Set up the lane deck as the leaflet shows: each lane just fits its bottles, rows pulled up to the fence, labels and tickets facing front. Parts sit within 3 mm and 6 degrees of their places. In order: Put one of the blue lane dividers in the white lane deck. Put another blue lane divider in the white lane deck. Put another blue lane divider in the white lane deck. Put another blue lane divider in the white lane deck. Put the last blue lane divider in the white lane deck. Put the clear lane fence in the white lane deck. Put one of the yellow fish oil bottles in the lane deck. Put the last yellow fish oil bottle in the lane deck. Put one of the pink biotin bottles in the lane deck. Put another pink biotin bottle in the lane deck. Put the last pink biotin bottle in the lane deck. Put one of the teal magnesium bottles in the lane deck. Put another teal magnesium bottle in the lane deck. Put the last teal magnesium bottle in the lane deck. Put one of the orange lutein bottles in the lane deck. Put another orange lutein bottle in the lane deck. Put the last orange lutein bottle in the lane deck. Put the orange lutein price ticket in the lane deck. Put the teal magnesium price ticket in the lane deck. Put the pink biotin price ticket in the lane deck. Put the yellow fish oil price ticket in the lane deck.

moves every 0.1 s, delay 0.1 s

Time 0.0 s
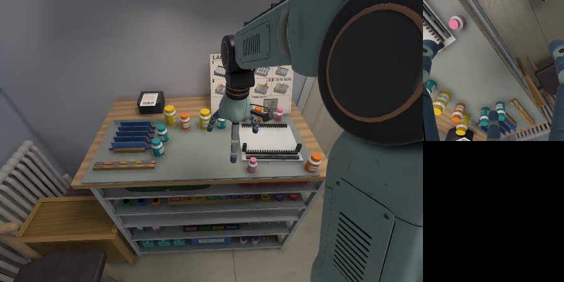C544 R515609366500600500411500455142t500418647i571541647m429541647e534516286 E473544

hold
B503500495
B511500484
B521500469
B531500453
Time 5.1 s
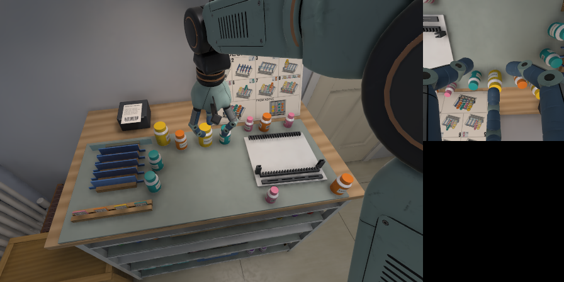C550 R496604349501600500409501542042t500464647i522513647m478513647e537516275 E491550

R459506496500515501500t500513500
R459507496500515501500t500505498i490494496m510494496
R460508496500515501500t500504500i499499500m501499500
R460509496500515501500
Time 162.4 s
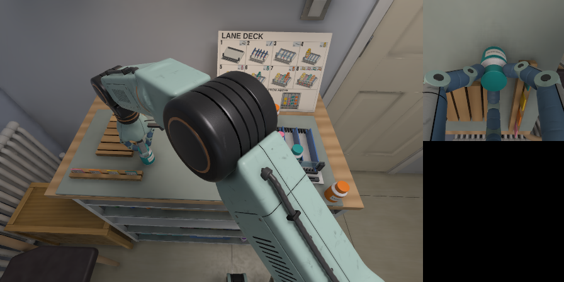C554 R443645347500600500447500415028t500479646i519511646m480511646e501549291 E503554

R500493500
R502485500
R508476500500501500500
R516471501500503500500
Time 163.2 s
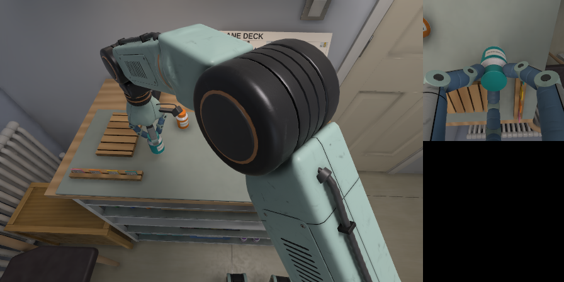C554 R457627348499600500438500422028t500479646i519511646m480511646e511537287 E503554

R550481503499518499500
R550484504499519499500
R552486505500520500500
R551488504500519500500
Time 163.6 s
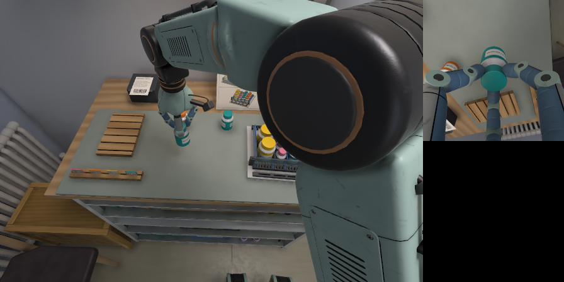C554 R479619350499600500418500442028t500479646i519511646m481511646e524527282 E503554

R551490504500519499500
R552491504499519499500
R552493504499519499500
R553494504500519499500
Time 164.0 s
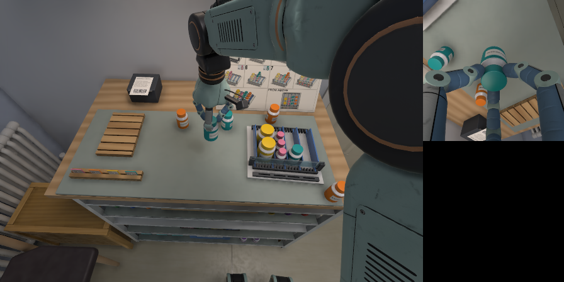C554 R502615352499600500405499468028t500479646i519511646m481511646e535521278 E503554

R552495504500519499500
R552496504500520499500
R553497504500520499500
R553498505500519499500
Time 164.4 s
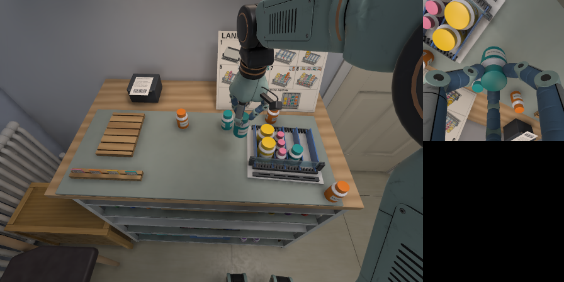C554 R525613353499600500400499497028t500479646i519511646m481511646e543518274 E503554

R553499505500519500500
R552501504500519500500
R553505504500517499500
R551508504499514499500
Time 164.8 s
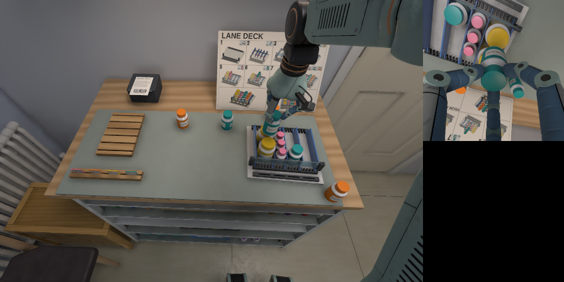C554 R548613355499600500403499526028t500479646i519511646m481511646e550517274 E503554

R548513505500510499500
R543518504500507499500
R530523502
R515525502500501499500
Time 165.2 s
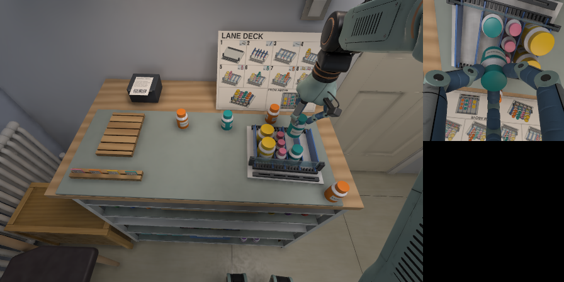C554 R568620357499600500408499539028t500479646i519511646m481511646e556520278 E503554

R505522501m515493493
R501515500
R500507500
hold
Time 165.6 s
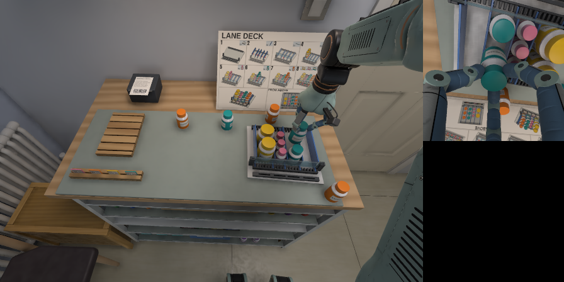C554 R571628357500600500408500540028t500479646i519511646m481512646e558522282 E503554

hold
hold
R498503498501500501500
R497506497501499501500
R498509497501499501500
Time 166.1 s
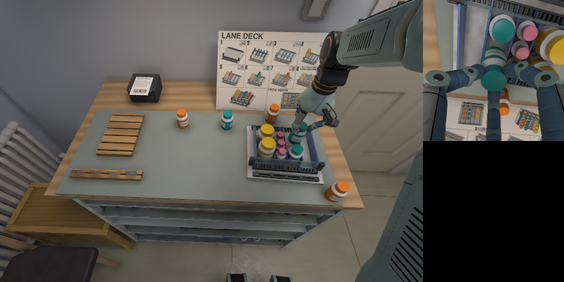C554 R570629357500600500408500540028t500479646i519511646m481512646e558522282 E503554

R499513498
R499519499
R499522499
R500519498
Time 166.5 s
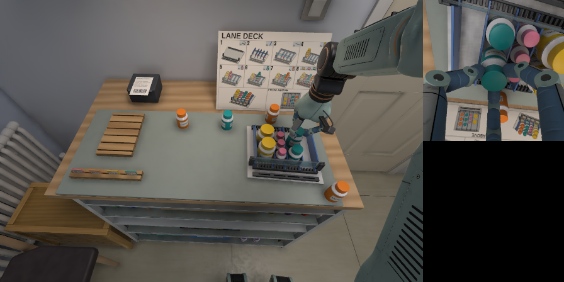C554 R570635356499600501408498539028t500479646i519511646m481512646e558523283 E503554

R500514498
R500509499
R500506500
hold
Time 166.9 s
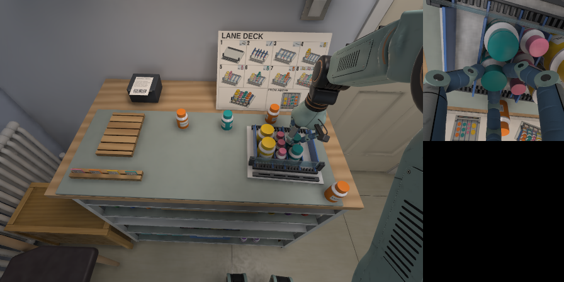C554 R569641355499600501408498539028t500479646i519511646m481512646e558525286 E503554

hold
Rt500507497i488494495m511494495
Rt500503499i496498499m504498499
Rt500499500i501500500m499501500
Rt500497500i503502500m497502500
Rt500495500i504502500m496502500
hold
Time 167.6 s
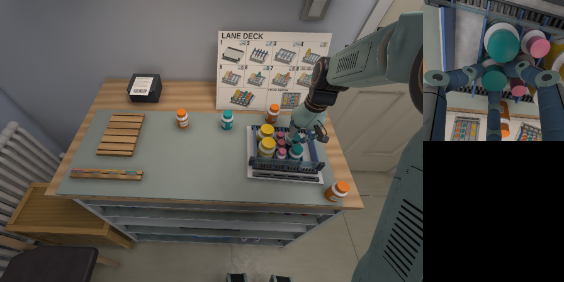C554 R569642355499600501408498539032t500477646i521512647m479513646e558526286 E503554

Rt500497500i503502500
Rt500498501m498501500
Rt500498501
Rt500498501i501501500
hold
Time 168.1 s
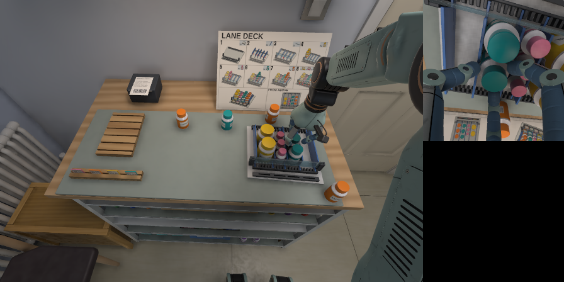C554 R569642355499600501408498539042t500471647i525515647m475515646e558526286 E503554

Rt500499500
hold
R500499500
R500492500
R498484500t500495500i504502500m496502500
R491480504500503500500
R481479511500507500500
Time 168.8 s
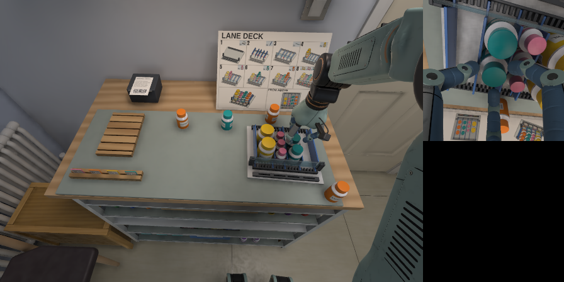C554 R569638355499600501408498539044t500470647i526515647m474515646e558524284 E503554

R468483518500516500500t500499500
R459489523499525500500
R454495525499531500500
R453498526500533500500
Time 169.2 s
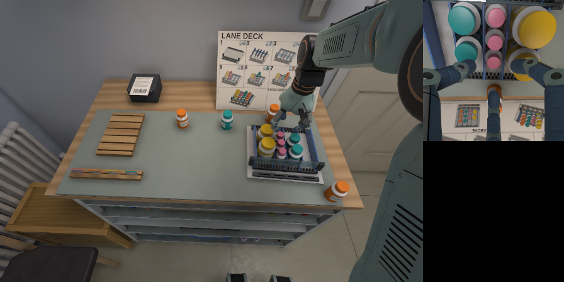C554 R557631362499600501419499559052t500466647i529517647m471517646e553525286 E503554

R453499526500534500500
R453500526500535500500
R453503526500535501500
R453505526500533501500
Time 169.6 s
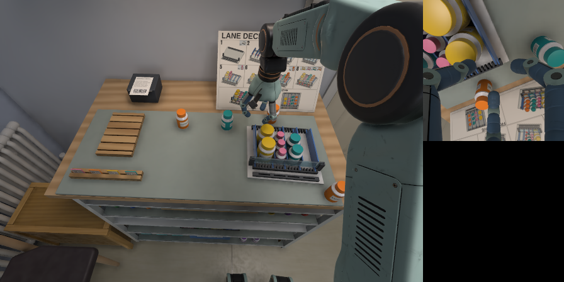C554 R536631374501600500458500591052t500466647i529517647m471517646e545532294 E503554

R459508522500525500500
R466511518500518500500
R478512512501510501500
R488511507
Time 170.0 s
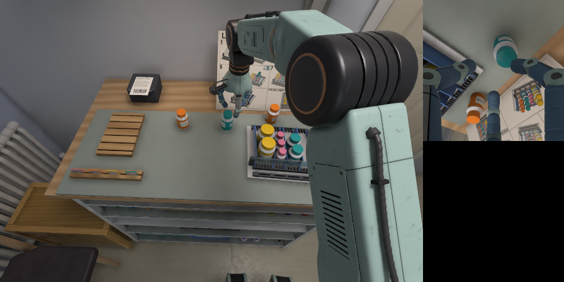C554 R518634383501600499497501600052t500466647i529517647m471517646e537543303 E503554

R496506503
R499502501
hold
hold
R500508501
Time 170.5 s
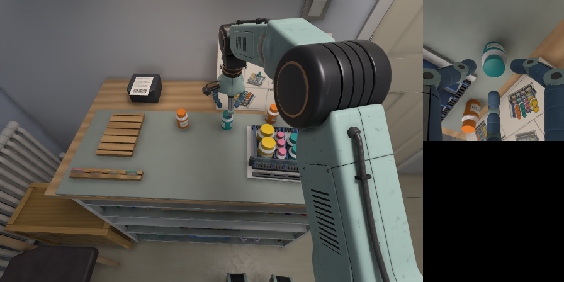C554 R515637385500600500500500600052t500466647i529517647m471517646e535546305 E503554

R499516501
R499519501
R500515500
R501509500
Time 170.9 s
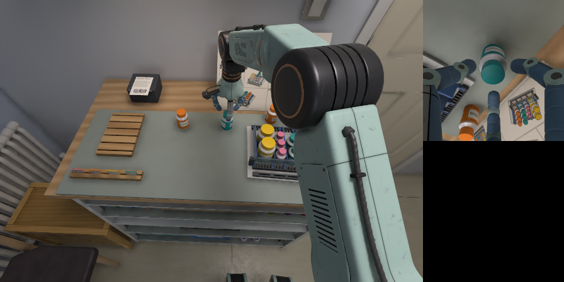C554 R514642386500600500500500600052t500466647i529517647m471517646e535548306 E503554

hold
R500500500
Rt500505500i495498500m504497500
hold
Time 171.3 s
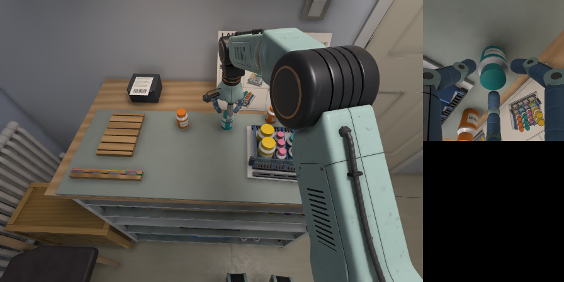C554 R514645386500600500500500600051t500466647i529517647m471517646e535549307 E503554

Rt500505500
Rt500505500i496497500m504498500
Rt500505500i496497500m504498500
Rt500505500i496497500m504498500
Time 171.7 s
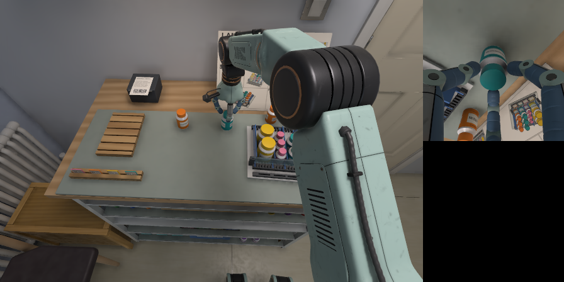C554 R514645386500600500500500600039t500473647i524514647m476514646e535549307 E503554

Rt500505500i495498500m504498500
Rt500505500i495498500m504498500
Rt500500499i498499500m504498500
Rt500503499i497498499m502498499
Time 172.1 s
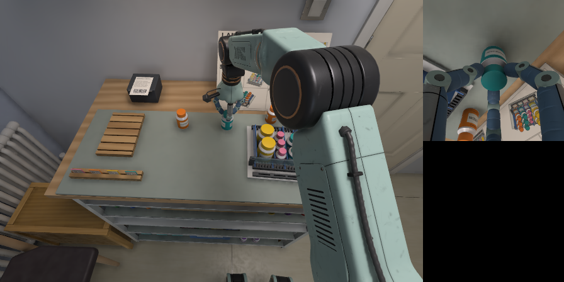C554 R514645386500600500500500600031t500477647i520512647m480512647e535549307 E503554

Rt500508497i491494495m508495496
Rt500512496i486492493m512493494
Rt500509496i489493494m510495495
Ri490493495
hold
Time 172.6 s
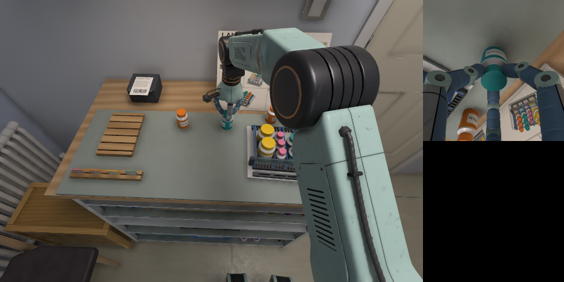C554 R514645386500600500500500600028t500479646i519512646m480511646e535549307 E503554

hold
R500492500
R501483499500499500500
R507473497500495500500
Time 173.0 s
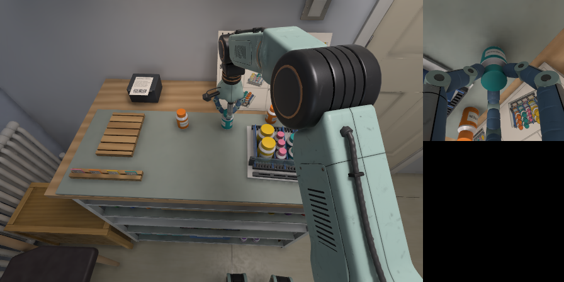C554 R515642386500600500499500600028t500478646i519511646m481511646e535548307 E503554

R515467495500490500500t500509497i489493495m510494496
R525464492500482500500t500510496i487492494m511493495
R534465490500475500500t500511495i486491493m513492494
R542471487499471500500t500512495i485491493
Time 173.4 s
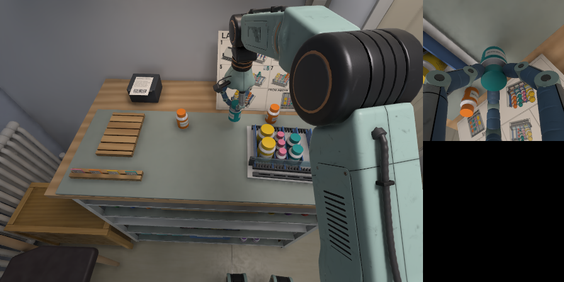C554 R523628383500600501479499598028t500478646i519511646m481511646e538541302 E503554

R545477486499470500500m514492494
R548482485500470499500
R549486485500470499500
R549490485500470499500
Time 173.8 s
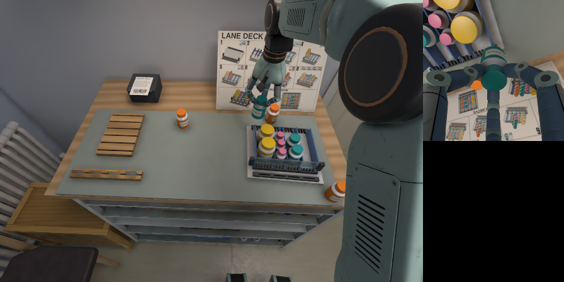C554 R543619377500600501438499579028t500479646i519511646m481511646e547532294 E503554

R550495485499471500500
R549501485499474500500
R545507486500478499500
R532517490500487499500
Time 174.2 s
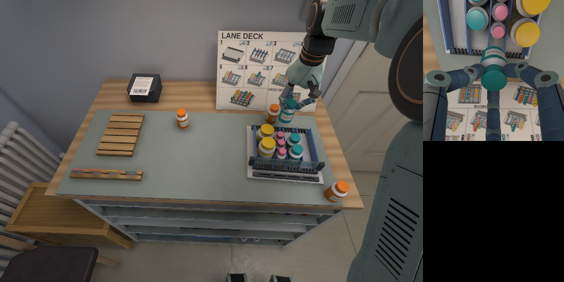C554 R564618370499600500412499548028t500479646i519511646m481511646e555527288 E503554

R518524495500494499500
R508523499
R502517500
R500509499
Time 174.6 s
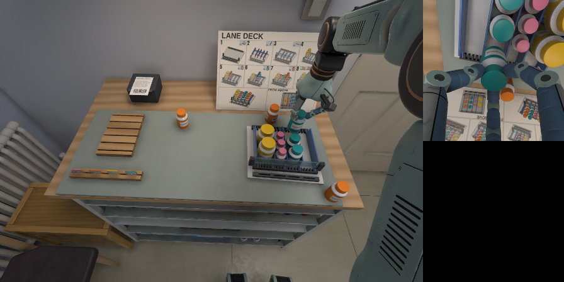C554 R572627368500600500408500539028t500479646i519511646m481511646e559528289 E503554

hold
hold
hold
R498503500500499501500m514493493
R497506500500498502500
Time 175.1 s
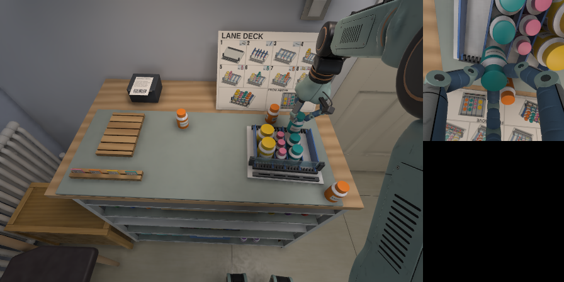C554 R572628368500600500408500540028t500479646i519511646m481511646e559528289 E503554

R498510499500498502500
R499513499
R499518498
R499522498
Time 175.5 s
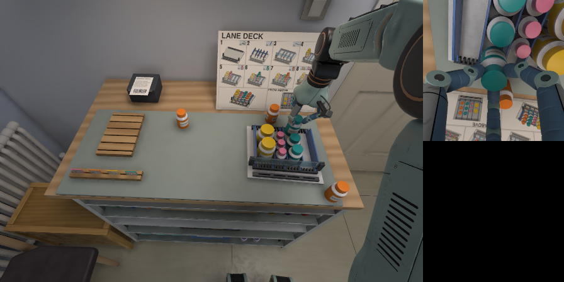C554 R571632368498600500407498537028t500479646i519511646m481511646e559529291 E503554

R500519498
R500515498
R500509499
R500505500
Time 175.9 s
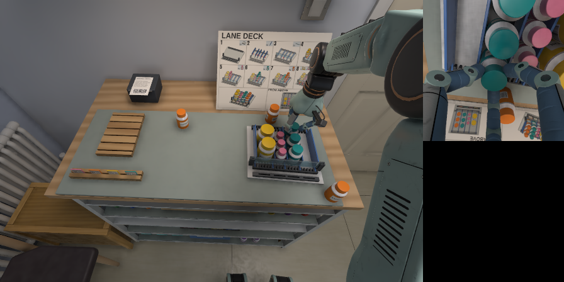C554 R570641367498600500407498537028t500479646i519511646m481511646e559531293 E503554

R500502500
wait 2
Rt500506498i492495497m507496497
Rt500499500i499500500m501500500
Rt500498500i502501500m498501500
Rt500496500i503502500m497502500
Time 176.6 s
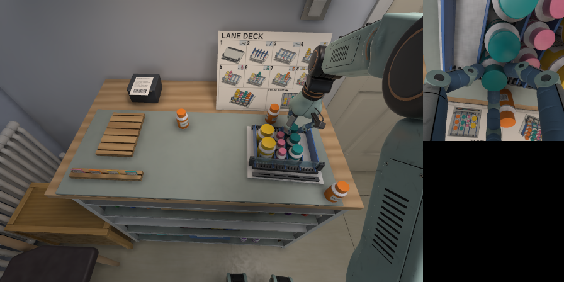C554 R570642367498600500407498537030t500478646i520512647m480512646e560532294 E503554

Rt500496500i504502500m496502500
hold
Rt500497500
hold
hold
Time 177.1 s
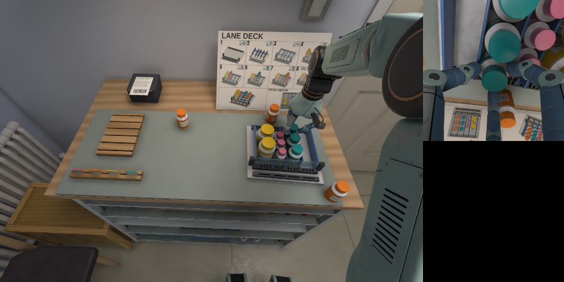C554 R570642367498600500407498537040t500473646i524514647m476514646e560532294 E503554

hold
R500492500m499500500
R501484499t500494500i505503499m495503500
R504481491
R508482482500499500500i504502500
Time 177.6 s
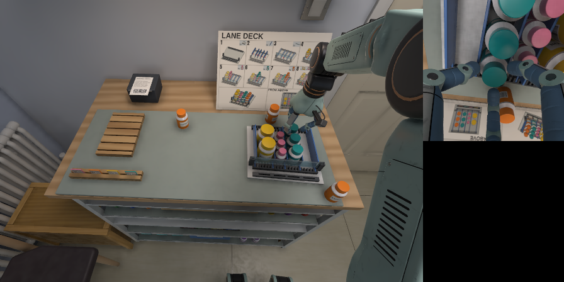C554 R570640366498600500407498537041t500472646i525514647m476514646e559531292 E503554

R514484470500497500500
R519489460500496499500
R521493455500495499500
R522496453499495500500
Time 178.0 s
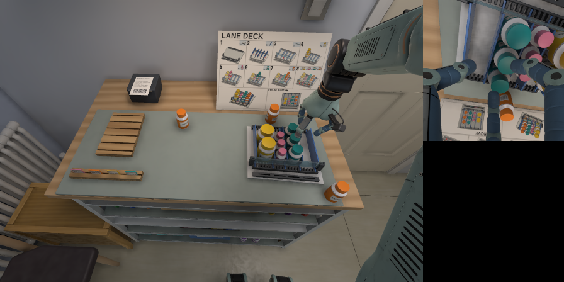C554 R576632354498600501406498534052t500466646i529517647m471517646e560523282 E503554

R522499454499495500500
R522501454499494499500
R522503453499494499500
R521506454499495499500
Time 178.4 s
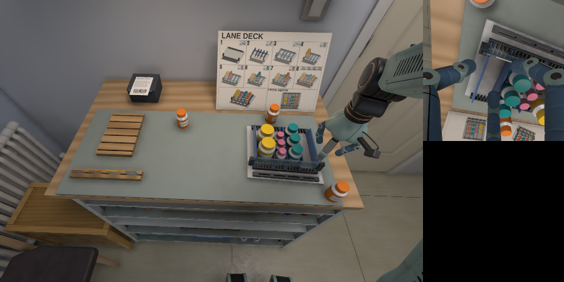C554 R586631334499600501403498526052t500466646i529517647m471517646e561516268 E503554

R519508460499496499500
R515510467499497499500
R510510478
R506510488
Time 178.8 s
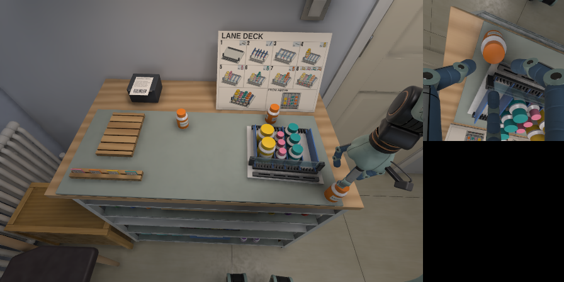C554 R594634316499600501402499520052t500466646i529517647m471517646e561512261 E503554

R503507495
hold
hold
hold
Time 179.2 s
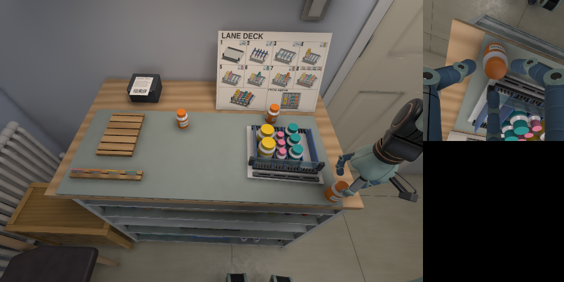C554 R595637313500600500402500520052t500466646i529517647m471517646e562513261 E503554

R498507500
R497514501500501500500
R498516501
R499514500
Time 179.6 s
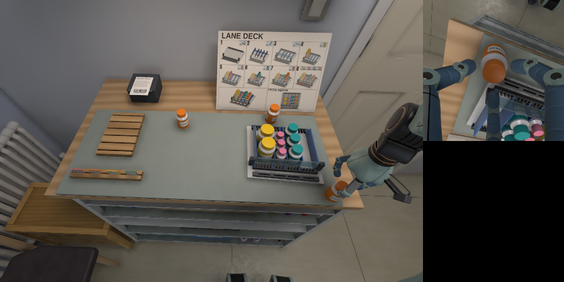C554 R595641313500600500402500520052t500466646i529517647m471517646e563513263 E503554

R500508500
hold
hold
Rt500505500i495497500m504498500
hold
